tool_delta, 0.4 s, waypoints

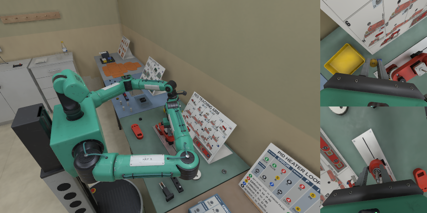R 46 787 798, 1 100 -1, -99 0 -11, 36. L 87 777 1028, 19 98 -8, -36 0 -93, 22. Base. Camera 1713, -3 58 81, 100 4 0

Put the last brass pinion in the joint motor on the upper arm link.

R589465513500500510550 L502605481497500511478 B500500500
